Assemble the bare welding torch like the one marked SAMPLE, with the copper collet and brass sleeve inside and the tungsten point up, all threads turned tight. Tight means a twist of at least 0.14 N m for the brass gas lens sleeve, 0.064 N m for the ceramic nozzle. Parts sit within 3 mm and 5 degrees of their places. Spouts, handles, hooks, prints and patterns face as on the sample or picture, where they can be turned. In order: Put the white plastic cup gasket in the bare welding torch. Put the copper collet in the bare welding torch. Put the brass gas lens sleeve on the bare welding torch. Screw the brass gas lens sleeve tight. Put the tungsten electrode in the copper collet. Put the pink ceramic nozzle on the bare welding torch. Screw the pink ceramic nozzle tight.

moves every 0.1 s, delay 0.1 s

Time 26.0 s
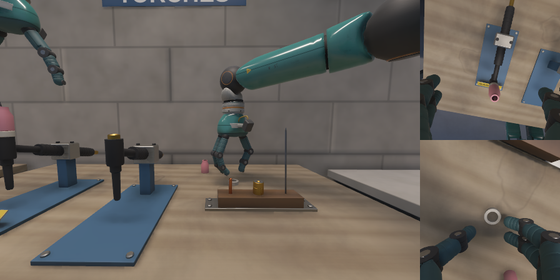C505 R516531364500600500408500460035t500474646i512526647m488526647e571465314 L403477337500600500599500515126t500575645i512426647m488426647e387443269

R500517493t500503499i500497499m500497499
R500516496t500501500i500499500m500499500
R500509499t500499500
Rt500499500
Ri500501501
Rm500501501
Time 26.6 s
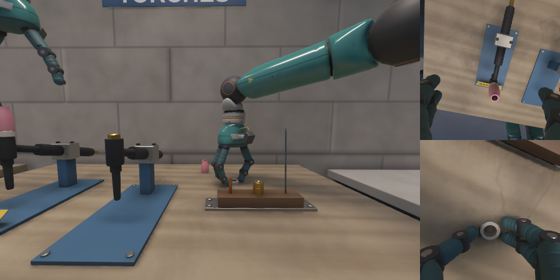C505 R516537361499600500408500460030t500476645i512522646m488522646e572467314 L403477337500600500599500515126t500575645i512426647m488426647e387443269

Rt500503501i500498501m500497501
Rt500509501i500496501m500491501
Rt500505500m500496500
Rt500506500i500495500m500494500
Rt500502500i500494500m500499500
hold
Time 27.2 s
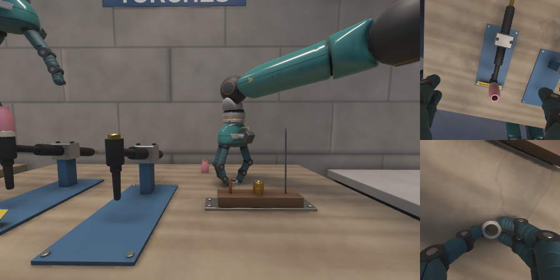C505 R516537361499600500408499460020t500481646i512519647m488518647e573467314 L403477337500600500599500515126t500575645i512426647m488426647e387443269

Rt500503499i500498499m500497499
Rt500507497i500496498m500495498
Rt500509497i500495498m500493498
Rt500509497m500494498
R501502499i500494498
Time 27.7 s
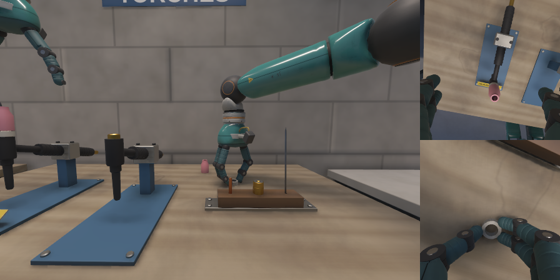C505 R516537361500600500408500460018t500482646i512519647m488517647e572467314 L403477337500600500599500515126t500575645i512426647m488426647e387443269

R501500500
R500498500
R500494500
R500490500
R500488500
R500492499
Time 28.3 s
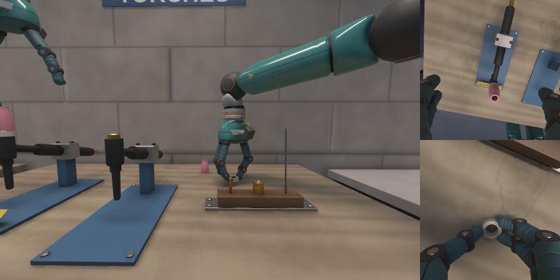C505 R516534361500600500408500460018t500482646i512518647m488517647e573465313 L403477337500600500599500515126t500575645i512426647m488426647e387443269

hold
hold
hold
R491492494
R480482486500499500500
R469472477500497500500
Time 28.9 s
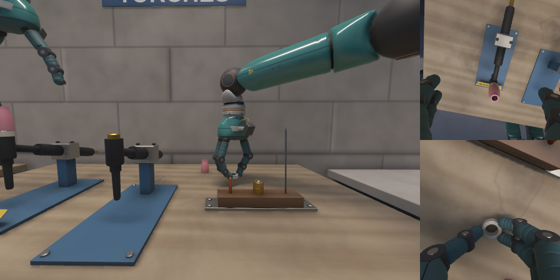C505 R513530359500600500408500460018t500482646i512518647m488517647e571462313 L403477337500600500599501515126t500575645i512426647m488426647e387443269

R462467471500495500500
R458464469500494500500
R457464468500494500500
R457464467500493500500
R456465466500492500500
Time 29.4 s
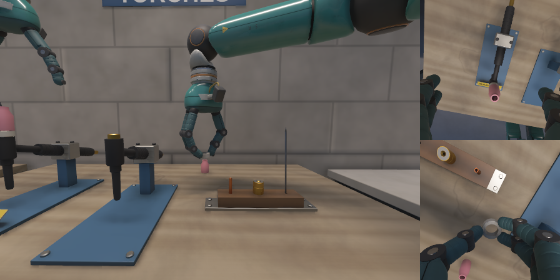C505 R492512343500600500413500451018t500482646i512518647m488517647e559452313 L403477337500600500599501515126t500575645i512426647m488426647e387443269

R456467467500493500500
R456469467499494500500
R455472467499494500500
R459478469500495500500
R469492476
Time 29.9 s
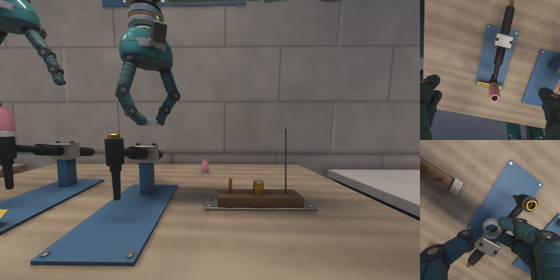C505 R467495325500600500420500440018t500482646i512518647m488517647e538443308 L403477337500600500599501515126t500575645i512426647m488426647e387443269

R481504485500499500500
R491506494
hold
hold
hold
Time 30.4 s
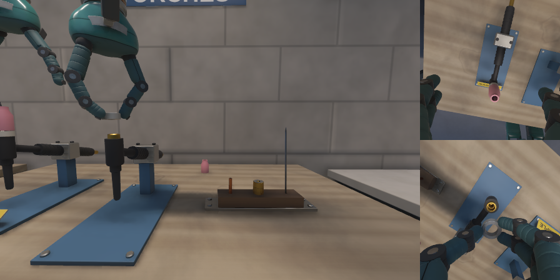C505 R460495319500600500421500439018t500482646i512518647m488517647e533444306 L403477337500600500599500515126t500575645i512426647m488426647e387443269

R506506492t500512495i500491497m500490497
R510512485t500518492i500486495m500486495
R508513488t500519492m500485495
R504512494i500485495m500485494
R501511498
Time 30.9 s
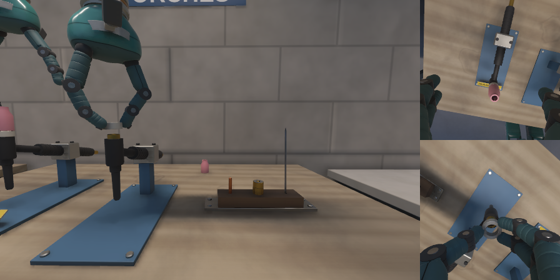C505 R463500314500600500421500439017t500484645i512518646m488517647e537445308 L403477337500600500599500515126t500575645i512426647m488426647e387443269

R500509500
R500508500
R500509500
hold
hold
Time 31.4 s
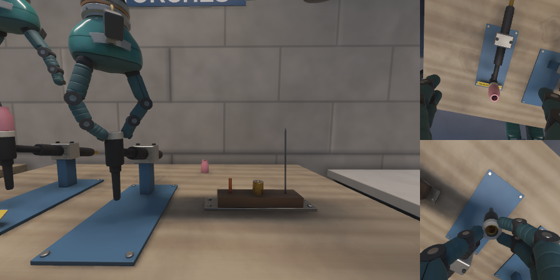C505 R463503314500600500421500439016t500483645i512518646m488516646e538447309 L403477337500600500599500515126t500575645i512426647m488426647e387443269

R500500500
hold
hold
hold
R500500500
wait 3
R500501500t500517492i500487495m500487495
R500503500t500509497i500494498m500494498
R499506500t500499500i500500501m500500501
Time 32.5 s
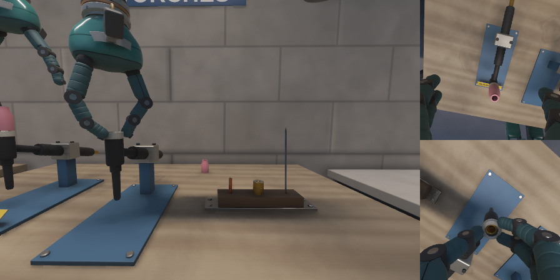C505 R463502314500600500421500439017t500483645i512518646m488516646e538446309 L403477337500600500599500515126t500575645i512426647m488426647e387443269

Rt500498500i500502500m500502500
R500503501t500498500i500503500m500503500
R501490501t500497500i500504500m500504500
R506478502500497500500t500494500i500506500m500506500
R524479507500484500500t500495500
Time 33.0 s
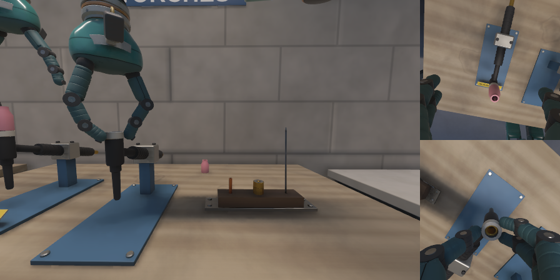C505 R464501314500600500421500439024t500479646i512521647m488520646e539445308 L403477337500600500599500515126t500575645i512426647m488426647e387443269

R542491513500469500500i500502500
R549505517499458500500
R548514516499453499500
R544521514500452499500
R543525513499451499500
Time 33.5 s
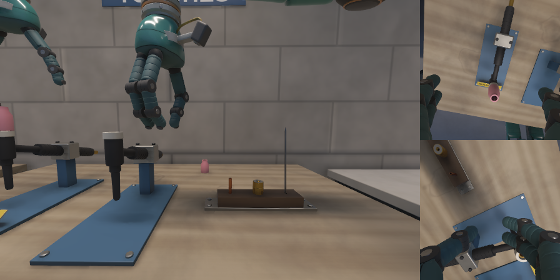C505 R486501321500600500477500403032t500475646i512524647m488524646e562451312 L403477337500600500599500515126t500575645i512426647m488426647e387443269

R540531513499454499500
R536535512500459500500
R524532508500473500500
R512524504500487499500
R504514502500495499500
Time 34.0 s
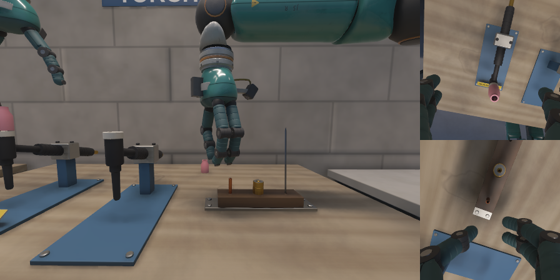C505 R503516327499600500542500409032t500475646i512524647m488524646e577460312 L403477337500600500599500515126t500575645i512426647m488426647e387443269

hold
hold
hold
R506507503t500505500i500492500m500492500
R511515506i500490500m500490500
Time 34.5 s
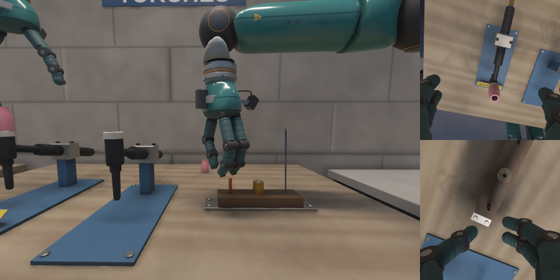C505 R505520327500600500546500411032t500475646i512524647m488524646e578462312 L403477337500600500599500515126t500575645i512426647m488426647e387443269

R510518506t500505500i500495500m500495500
R505516503t500505500i500495500m500495500
R502510501t500505500i500497500
Rt500502499i500497499
Rt500502499i500497499m500497499
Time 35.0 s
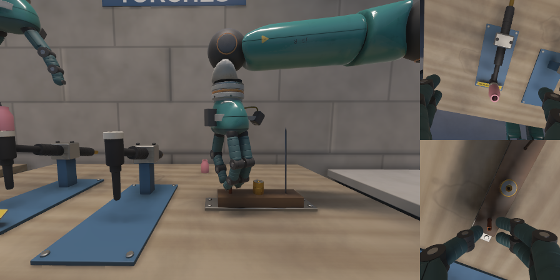C505 R508527329500600500546500411013t500483645i512514646m488513646e581466312 L403477337500600500599500515126t500575645i512426647m488426647e387443269

Rt500502500i500499500m500499500
Rt500503500i500499500m500499500
Rt500504501i500496501m500496501
Rt500504500
Rt500504500i500496500m500495500
Rt500505500i500494500m500494500
Rt500505500i500494499m500494499
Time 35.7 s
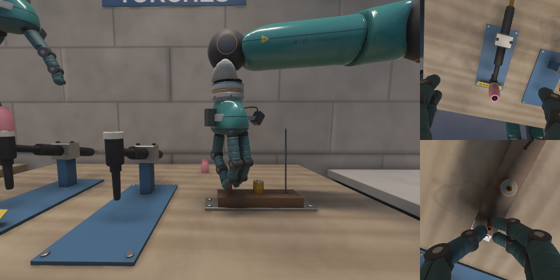C505 R508527329500600500546500411004t500489645i512510647m488509647e581466312 L403477337500600500599500515126t500575645i512426647m488426647e387443269

Rt500505500i500495500
Rt500502499i500498499m500498499
hold
Ri500497498
hold
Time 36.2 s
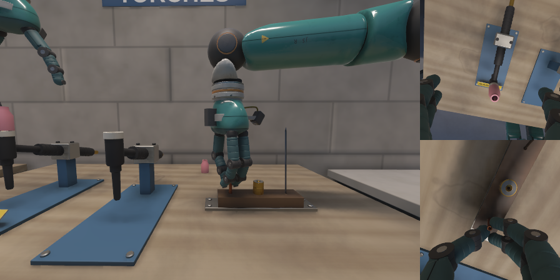C505 R508527329500600500546500411000t500491646i512508647m488504646e581466312 L403477337500600500599500515126t500575645i512426647m488426647e387443269

Rt500502499m500499500
hold
hold
R500489500
R499476499
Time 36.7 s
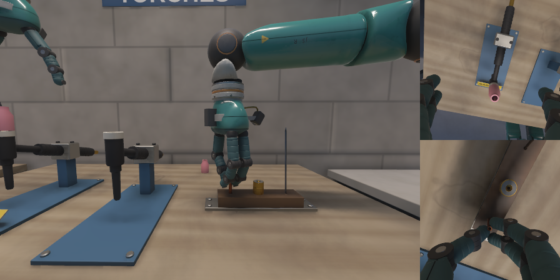C505 R508525329500600500546500411000t500491645i512508647m488504646e581465311 L403477337500600500599500515126t500575645i512426647m488426647e387443269

R490468496e492481500
R479466492e482481502
R468463488e471480503
R460461486
R456462484
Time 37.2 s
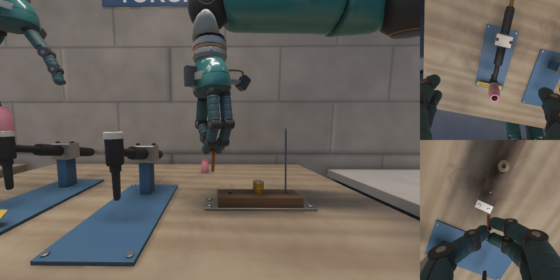C505 R498508326500600500546500411000t500491645i512508647m488504646e573457312 L403477337500600500599501515126t500575645i512426647m488426647e387443269

R454463483
R452465482
R452469482500500501500
R453474482
R456481483
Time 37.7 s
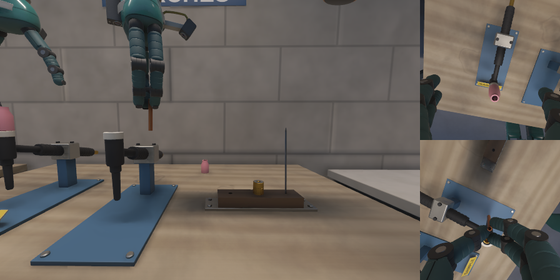C505 R472489316500600500546500411000t500491645i512508647m488504646e547446310 L403477337500600500599501515126t500575645i512426647m488426647e387443269

R468495488
R481506494
R492507498
hold
hold
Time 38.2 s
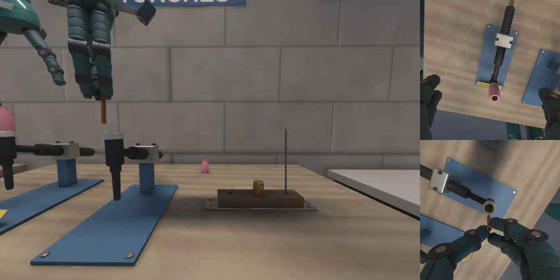C505 R459488312500600500546500411000t500491645i512508647m488504646e532444306 L403477337500600500599501515126t500575645i512426647m488426647e387443269

hold
R504508502500500498500
R506515504499500495500
R505516503
R502513501
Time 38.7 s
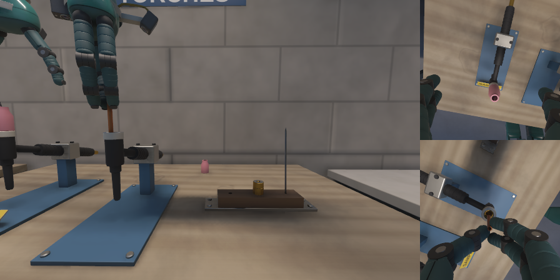C505 R461493313504600499546497411000t500491645i512508647m488504646e532446307 L403477337500600500599500515126t500575645i512426647m488426647e387443269

R501512500
R500512500
R500513500
R500512500
R500508500t500501500i500499500
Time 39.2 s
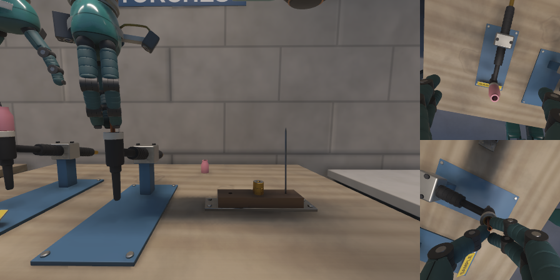C505 R462500313504600499546497411000t500491645i512508647m488504646e533450308 L403477337500600500599500515126t500575645i512426647m488426647e387443269

Rt500499500i500501500m500501500
R500502500t500497500i500502500m500503500
R500502500500500499500t500496500i500503500m500504500
Rt500494501i500505500m500505500
Rt500490501i500509500m500510500
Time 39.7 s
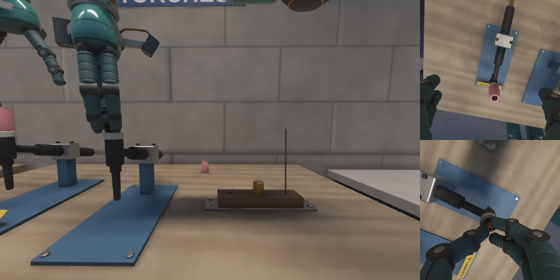C505 R461500313504600499546497411001t500490644i512510646m488507646e533450308 L403477337500600500599500515126t500575645i512426647m488426647e387443269

Rt500489501i500509500
Rt500489501i500508500m500507501
Rt500498501i500503500
Rt500502500i500499500
R500498500t500497500i500504500m500507500
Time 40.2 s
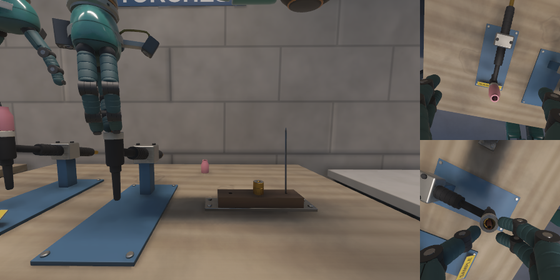C505 R462500313505600499546497411019t500480646i512518646m488515647e533450308 L403477337500600500599500515126t500575645i512426647m488426647e387443269

R501488500
R506480501500498500500
R522483506499487501500m500503500
R539493510499474501500
R547503512498464500500
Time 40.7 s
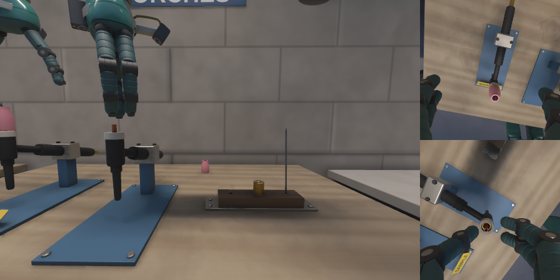C505 R471494315504600500563498422029t500476646i512522647m488522647e542448310 L403477337500600500599500515126t500575645i512426647m488426647e387443269

R546510511498458500500
R541514510498455501500
R537514509498454500500
R536515509498454500500
R536516508498454500500e536511499
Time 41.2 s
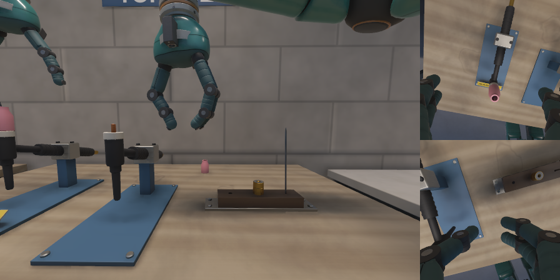C505 R493501320502600500600498494029t500476646i512522647m488522647e565456313 L403477337500600500599500515126t500575645i512426647m488426647e387443269

R535516508499454500500e536512497
R535516508499454501500e534516496
R537518509498455501500e537515493
R538522510499455500500
R539523510500458500500
